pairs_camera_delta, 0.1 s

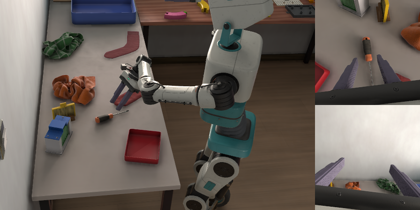R 43 -551 2004, -100 2 -2, -3 -62 79, 128. L -209 -3 2049, -55 79 26, -53 -57 63, 54. Base. Camera 1403, 7 -77 -64

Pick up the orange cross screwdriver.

R: position x=+0 y=+0 z=+0 rotation rx=+0.0 ry=-0.1 rz=+0.0 | L: position x=+0 y=+0 z=+0 rotation rx=+0.3 ry=+0.4 rz=+0.1
